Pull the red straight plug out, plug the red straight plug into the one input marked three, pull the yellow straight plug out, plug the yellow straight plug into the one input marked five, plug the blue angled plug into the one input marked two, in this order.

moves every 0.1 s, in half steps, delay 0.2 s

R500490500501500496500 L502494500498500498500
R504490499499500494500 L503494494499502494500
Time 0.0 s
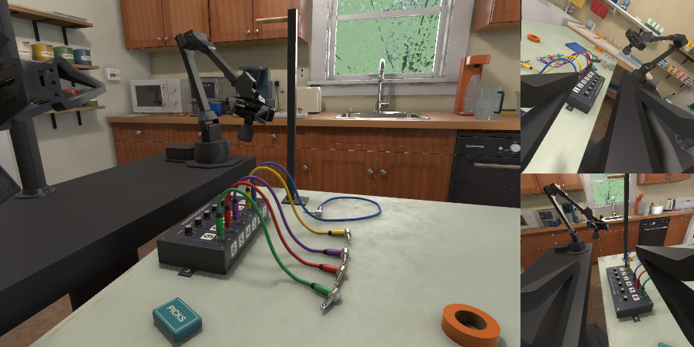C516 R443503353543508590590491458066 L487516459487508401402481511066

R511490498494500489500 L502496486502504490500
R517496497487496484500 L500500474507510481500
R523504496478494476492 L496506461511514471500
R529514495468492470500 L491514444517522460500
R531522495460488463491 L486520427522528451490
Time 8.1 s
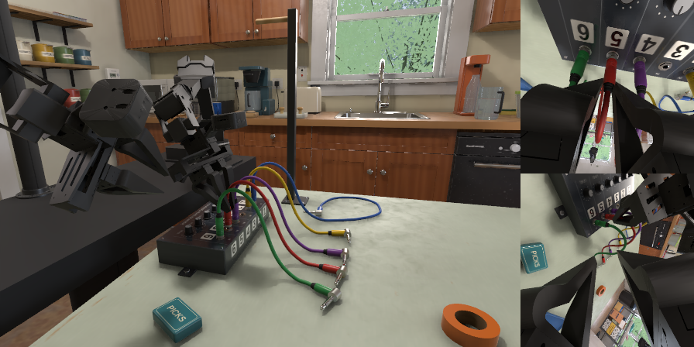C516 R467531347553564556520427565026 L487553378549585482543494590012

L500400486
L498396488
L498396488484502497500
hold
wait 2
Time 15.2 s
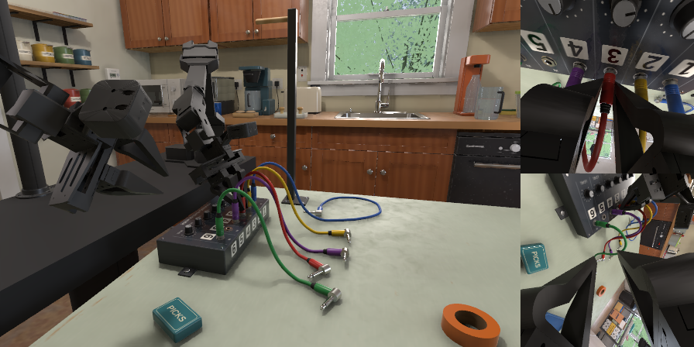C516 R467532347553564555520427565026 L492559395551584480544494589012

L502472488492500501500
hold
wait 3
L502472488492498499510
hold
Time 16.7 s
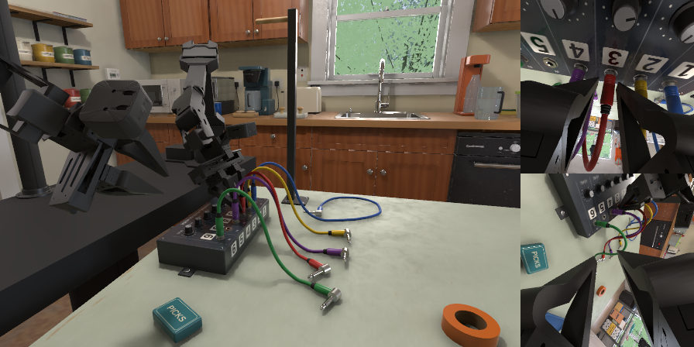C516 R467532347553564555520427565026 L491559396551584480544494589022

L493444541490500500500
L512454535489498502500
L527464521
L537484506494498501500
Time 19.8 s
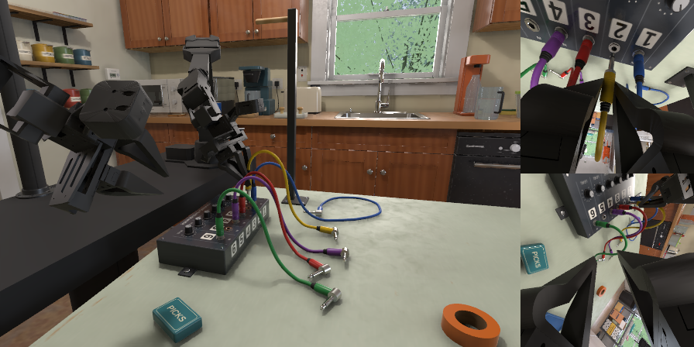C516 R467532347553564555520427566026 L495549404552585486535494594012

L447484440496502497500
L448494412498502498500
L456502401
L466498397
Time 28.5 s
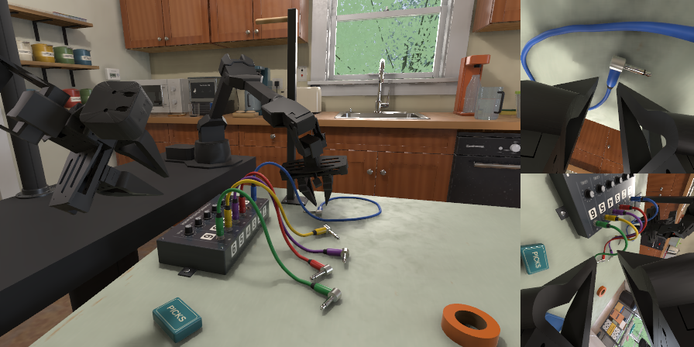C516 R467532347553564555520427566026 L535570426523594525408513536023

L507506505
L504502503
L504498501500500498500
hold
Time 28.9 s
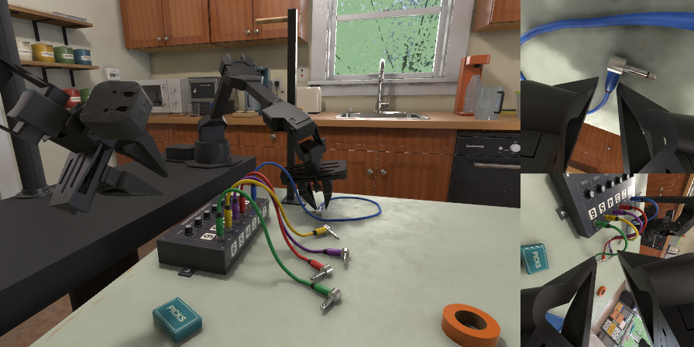C516 R467532347553564555520427566026 L535572427523594525408513536023

L502496500500500498477
L502494498
hold
hold
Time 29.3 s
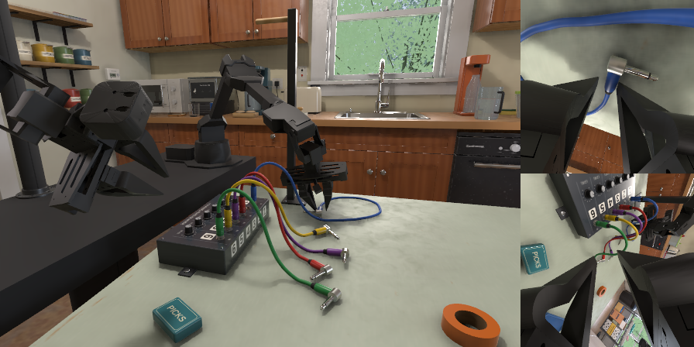C516 R467532347553564555520427566026 L535573427523594525408513536012

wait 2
R511480510501500496500 L508464491495504495500
R517468519501500494500 L511436484489506492500
R525452533 L512416478486512489500
R527440545 L511398469482516487500
R529428560503498494500 L509378459478524484500
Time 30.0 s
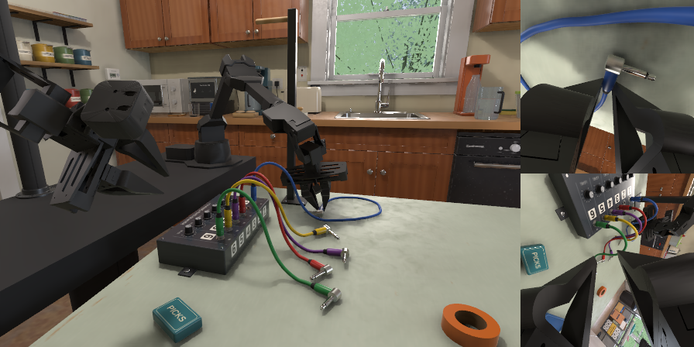C516 R468531349553564556520427565026 L535572427524594525408513538012

R529416572 L504370450476530484500
R531404582503498494500 L499360445472536483500
R532396590503498494500 L494352440468540483500
R534394591 L486346439467544480500
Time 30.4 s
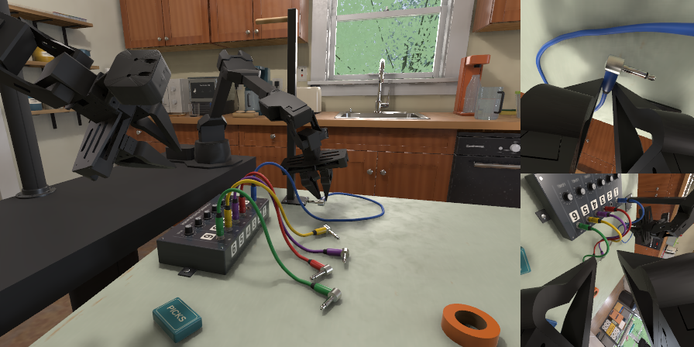C516 R472521357553563556520426564026 L536562422530594516414519548012

R536400587501498492500 L476344437465548480500
R537414581 L466346436463552480500
R536428573501500494500 L456348436461554481500
R533446560 L444354436459554481500
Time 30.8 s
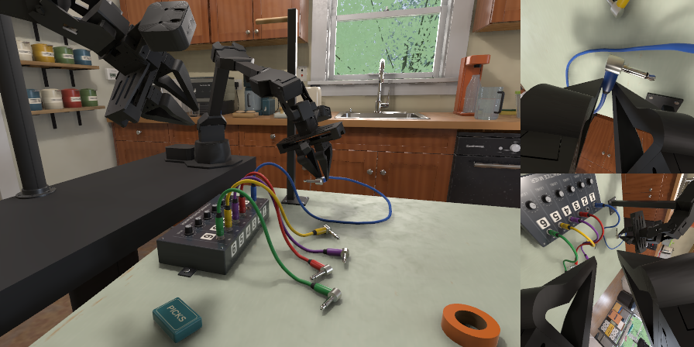C516 R477507370554562557520425563026 L534547414538593496429532563012

R529458547 L431360438457554481500
R523470534501500494500 L420368442456554483500
R516478523 L412372445458554483500
R512482516 L406376446458552483500
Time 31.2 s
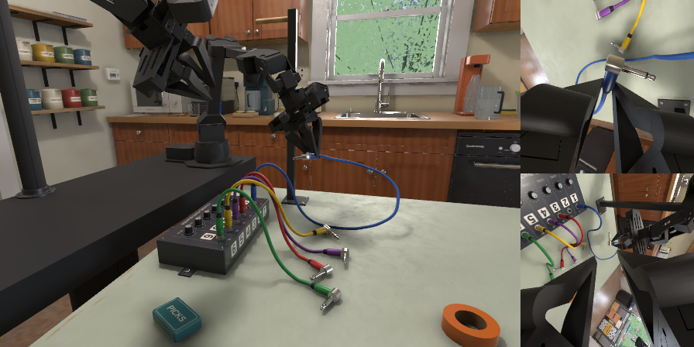C516 R481501379555562556520425563026 L525533404539587469453547574012

L401378447458550485500
L401378449458548485500
L405378452460546487500
R503480505 L416376456460540487500
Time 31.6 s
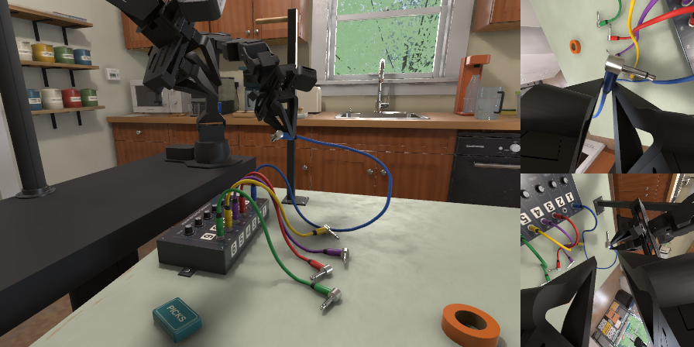C516 R483501380555562556519425563026 L512522396531577445478562575012

L430378460463532490500
L448390471469522491500
L463406480475516494500
L478414488479510494500
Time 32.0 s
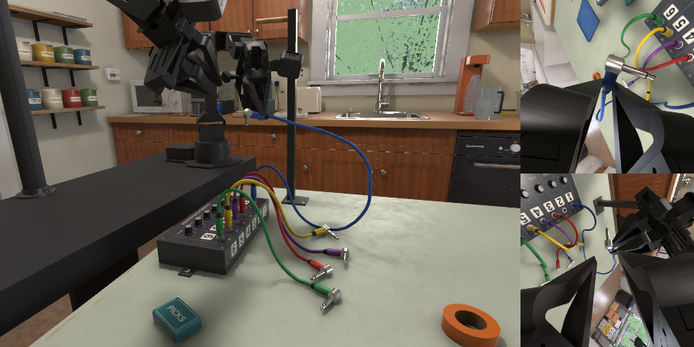C516 R483501380555562556519425563026 L500512388521567429497573568012

hold
hold
L494430501
hold
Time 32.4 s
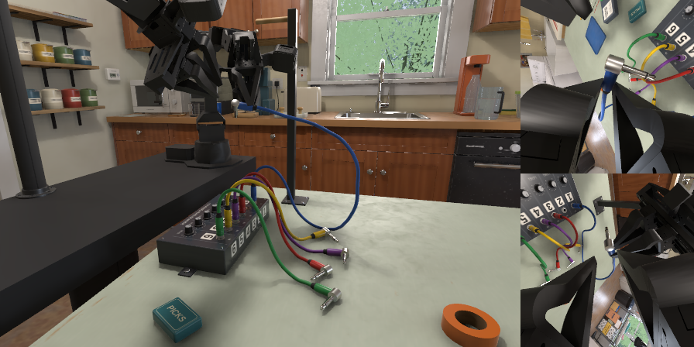C516 R483501380555562556519425563026 L497509386517564425500576565012

hold
hold
hold
hold
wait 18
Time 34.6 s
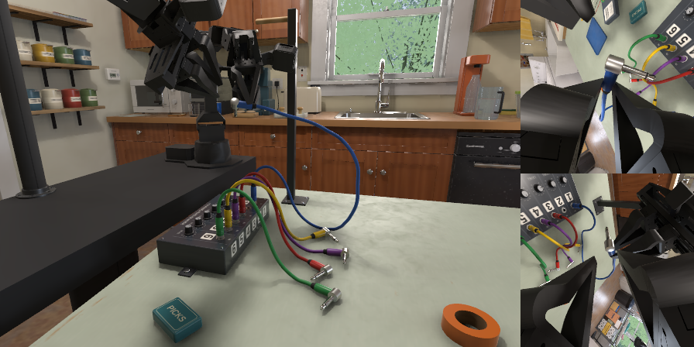C516 R483501381555562556519425563026 L497508386517564425500576565012

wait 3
R507482507 L498448502488500496500
R512482512505500495500 L500458502490500496500
R521484520505498493500 L500462502492500497500
R526488525506496491500
R530492525
R528496525503496492500
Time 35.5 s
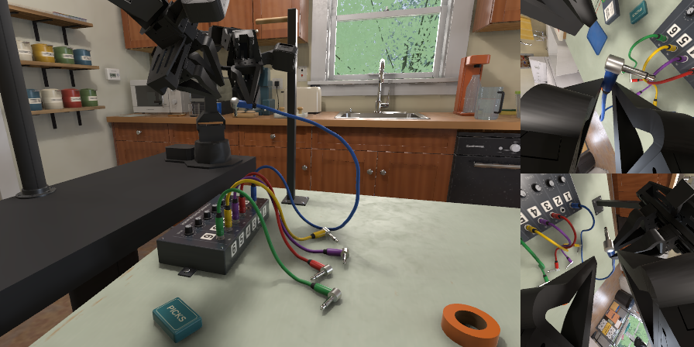C516 R485501382555561557519425563026 L497508386517563425500576565012

R526498525
R522498524
R519496521
R515490517
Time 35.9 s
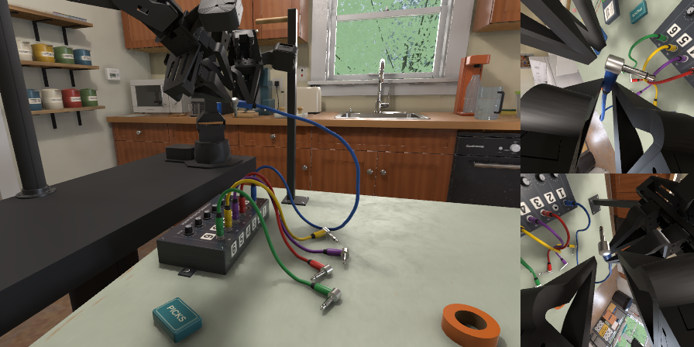C516 R488504385555560558516424563026 L497508386517564425500576565012

hold
R507482509
hold
hold
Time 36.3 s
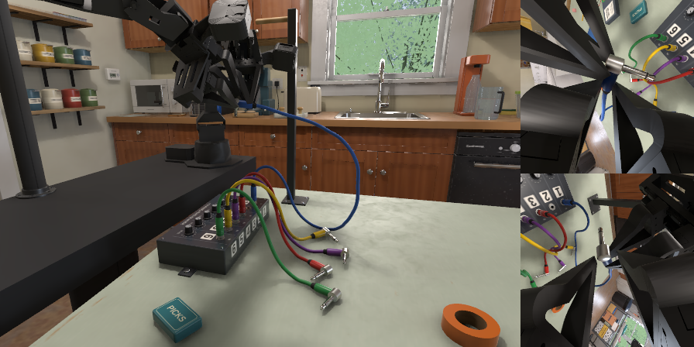C516 R490505386555560558516424563026 L497508386517563425500576565012

R503480507503500494474
hold
hold
hold
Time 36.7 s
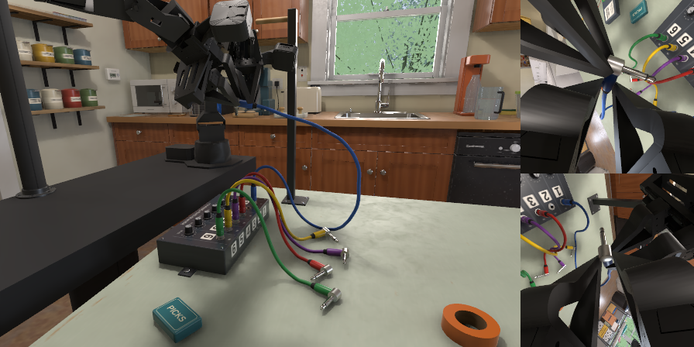C516 R490506387555560558516424563014 L497508386517563425500576565012

hold
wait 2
R502472502 L498462502492500497516
R500466502505500493500 L497462504
R500464500 L496452510490500498500
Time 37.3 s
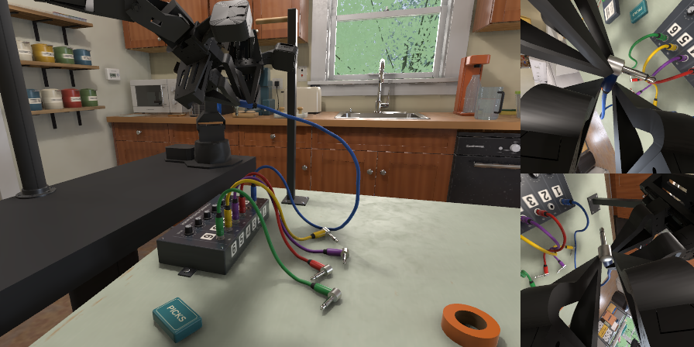C516 R490506387555560558516424563014 L497508386518563425500576565023

L494444521488498500500
L488438536486498502500
R500468500 L481432554483496503500
R501478504499502494500 L470430568483496505500
